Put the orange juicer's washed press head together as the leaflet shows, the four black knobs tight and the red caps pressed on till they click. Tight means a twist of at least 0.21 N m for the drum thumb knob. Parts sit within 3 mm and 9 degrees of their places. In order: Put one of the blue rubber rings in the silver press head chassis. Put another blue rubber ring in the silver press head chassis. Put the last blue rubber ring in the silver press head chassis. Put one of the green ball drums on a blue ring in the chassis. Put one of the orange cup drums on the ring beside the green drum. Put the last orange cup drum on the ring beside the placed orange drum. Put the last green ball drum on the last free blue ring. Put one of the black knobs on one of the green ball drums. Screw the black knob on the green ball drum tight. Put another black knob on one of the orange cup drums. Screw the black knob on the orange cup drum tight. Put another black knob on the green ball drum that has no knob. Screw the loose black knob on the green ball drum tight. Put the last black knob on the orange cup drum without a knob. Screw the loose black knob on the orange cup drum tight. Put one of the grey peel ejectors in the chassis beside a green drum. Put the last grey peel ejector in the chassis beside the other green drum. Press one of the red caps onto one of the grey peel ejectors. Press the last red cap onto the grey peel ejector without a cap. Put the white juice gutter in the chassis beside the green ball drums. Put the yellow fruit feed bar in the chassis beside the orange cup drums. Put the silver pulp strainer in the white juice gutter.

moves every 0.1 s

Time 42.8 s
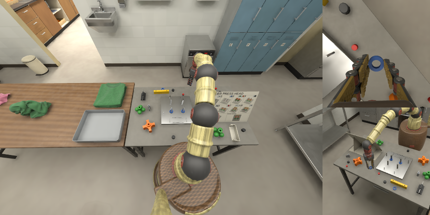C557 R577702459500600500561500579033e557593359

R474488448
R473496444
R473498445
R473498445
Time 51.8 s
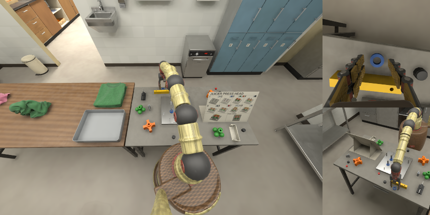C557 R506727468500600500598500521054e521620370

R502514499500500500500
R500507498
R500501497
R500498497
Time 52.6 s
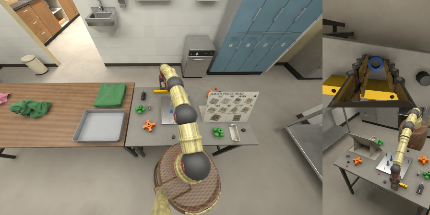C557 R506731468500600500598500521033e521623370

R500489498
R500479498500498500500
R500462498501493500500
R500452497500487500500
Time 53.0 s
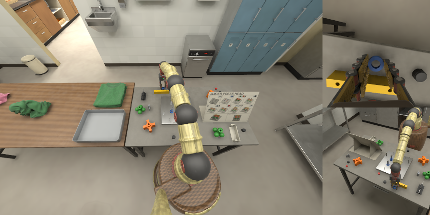C557 R506725467500600500597500525033e522618369

R501442494500484500500
R503442488499483500500
R508450475500483500500
R513461462500483500500
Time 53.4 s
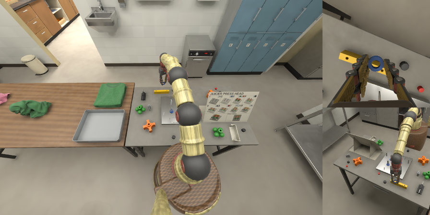C557 R507705465500600501590500544033e523599363

R517477450499483500500
R519487445499483500500
R519497442499483499500
R520498442499483499500
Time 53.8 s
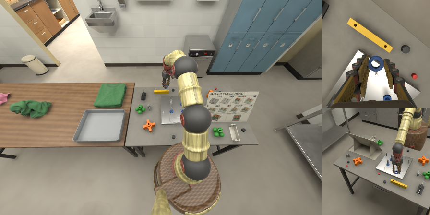C557 R514697446499600501577500564033e527577350

R520499442499482499500
R520499443499483500500
R518501446499484500500
R516504452499486500500
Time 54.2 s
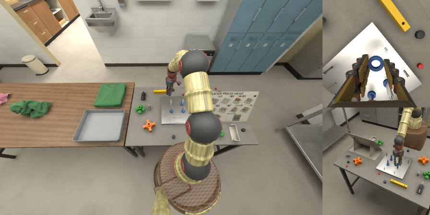C557 R522698421500600501557499582033e531564337

R511507466499489499500
R507509480499493499500
R502506492499496500500
R501502497
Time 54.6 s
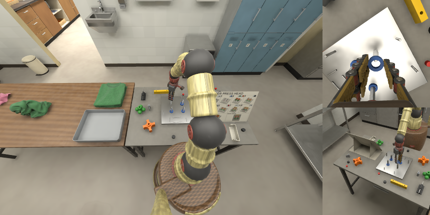C557 R525701412500600500548500588033e532561333

hold
hold
R500498498
R500502499
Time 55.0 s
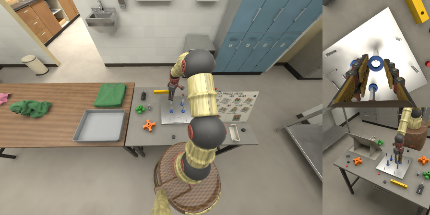C557 R525701411500600500547500588033e532561333

R500508499
R500512499
R500511499
R500509500
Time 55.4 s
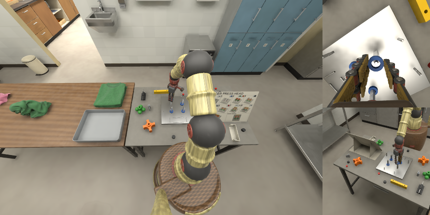C557 R525706411500600500547500588033e532564335

R500507500
R500509499
R500514498
R500522498
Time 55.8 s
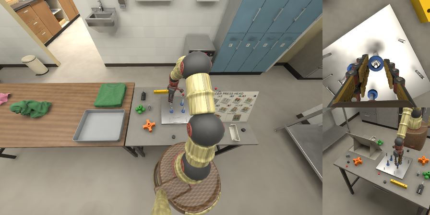C557 R525710412499600500547500588033e532566337

R501528498
R501528499
R501525498
R501519498500500499500
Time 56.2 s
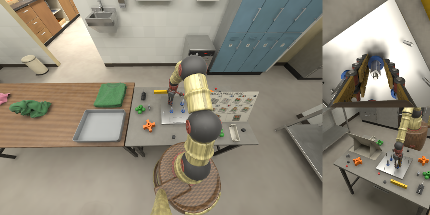C557 R525721411499600500547500588033e532572342

R500513498
R500507498
R500502498
hold
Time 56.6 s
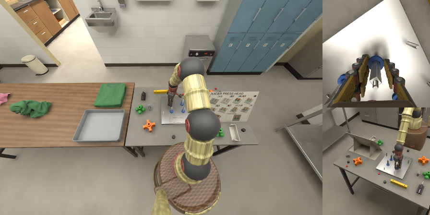C557 R525725411500600500547500588033e531575344

hold
R501499499500500500515
R501499499500500500512
hold
hold
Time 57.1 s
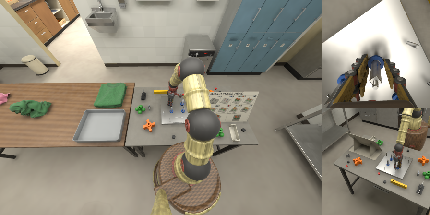C557 R526725411500600500547500588036e531575344

hold
hold
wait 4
R499498499
hold
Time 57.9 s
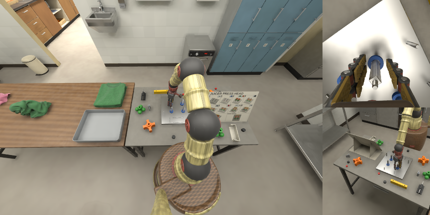C557 R525726411500600500547500588046e531575344

hold
hold
R500490499
R500480499
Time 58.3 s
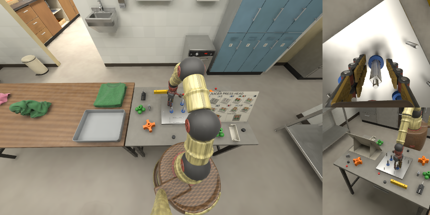C557 R525724411500600500547500588046e531575343

R500467500
R500459499
R500455500
R499458499500500500509
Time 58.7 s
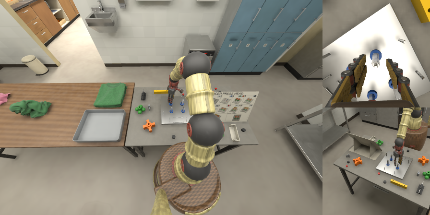C557 R525708411500600501547499588046e532566337

R496468498
R490478497499501500500
R476486495499502500500
R462491492499503500500
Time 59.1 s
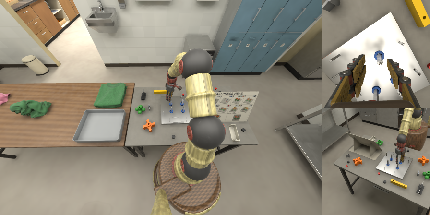C557 R521700411500600500548500588049e530561332

R450495488500503500500
R445497486500503500500
R443497485500503500500
R443498486500503501500
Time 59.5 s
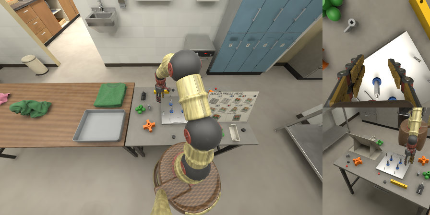C557 R497699405501600500552499585055e520560330

R443499487500503501500
R444499487500504501500
R444498487500504501500
R444499487500503501500
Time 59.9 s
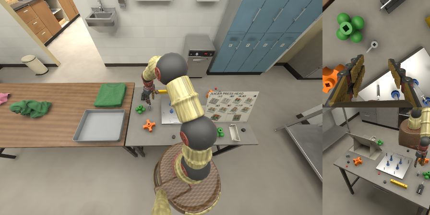C557 R477699401501600500556499583055e509561328

R444501487500503501500
R446504488500503501500
R455513489499503501500
R465521491499503501500
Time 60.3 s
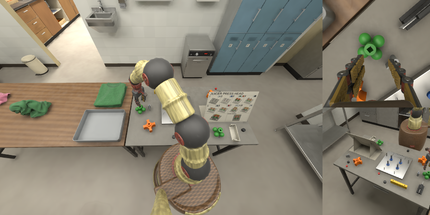C557 R453703396501600500560499580055e498566328

R480523494
R492517498
R500509499501501502500
Re496503507
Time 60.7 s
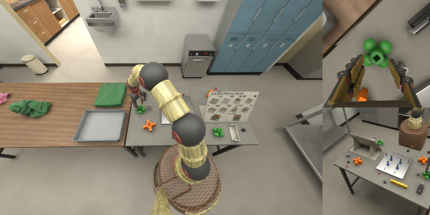C557 R450710395501600500562500579055e494571329

hold
R501498499500500500500
hold
hold
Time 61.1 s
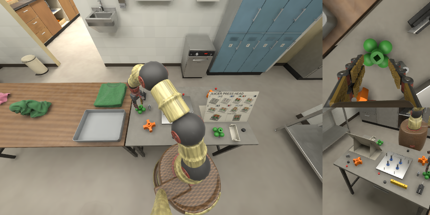C557 R449710395500600500562500578055e494570330

R500504502
R500511503
R500518503
R501519501500500500470
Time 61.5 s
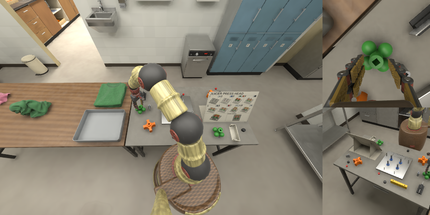C557 R449715396500600500562500578055e492574332

R501516500
R501511499
R501505499
hold
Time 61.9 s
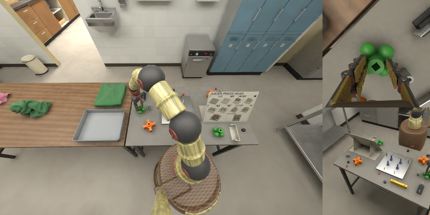C557 R449720396500600500562500578045e491577333

hold
hold
hold
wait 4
R503498499
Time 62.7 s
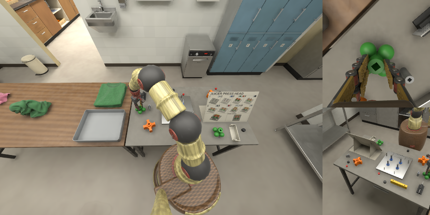C557 R449720396500600500562500578034e491577333

hold
hold
hold
R501490500
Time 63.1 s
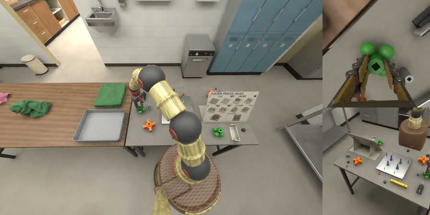C557 R449720396500600500562500578034e491577333

R501481500
R500465500500499500500
R501454499
R504445499500499500500
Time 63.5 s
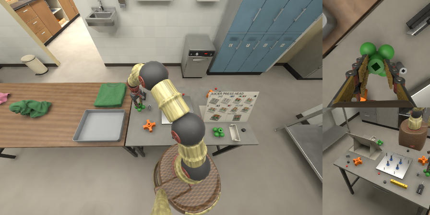C557 R449706396500600500561500579034e494570329

R509444499500499500500
R521449499
R533458498500499500500
R546473496
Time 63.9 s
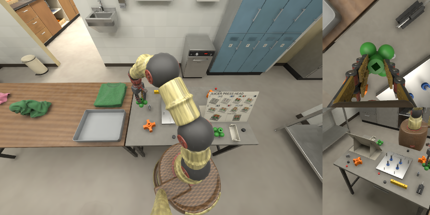C557 R459688396500600501560500580034e502558322

R554485495499499500500
R558494495499498500500
R558497496
R558498494500499499500
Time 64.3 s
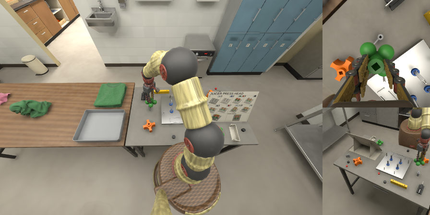C557 R481686394499600500558501581034e513552318

R558498494500499499500
R558498494
R558499495500499499500
R558498495500499499500
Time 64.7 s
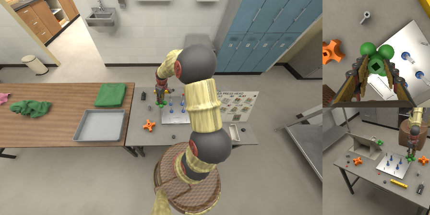C557 R503686392499600500557501582034e524548315

R557499495500499499500
R553501495500499499500
R546504496500499499500
R533506497
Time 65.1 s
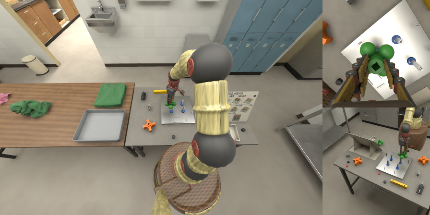C557 R523687390499600500556501583034e532547313

R519508498
R508505499
R502501499
hold
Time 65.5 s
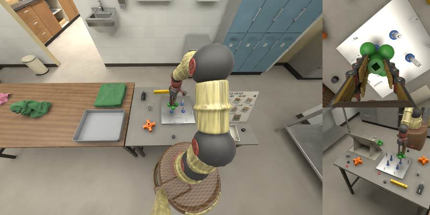C557 R526690390500600500556500583034e534548314

hold
hold
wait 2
R499498499
R499498499
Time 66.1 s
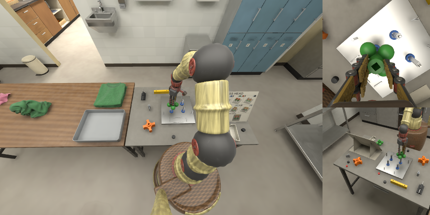C557 R526690390500600500556500583034e533548314

hold
hold
R500503500
R500507500
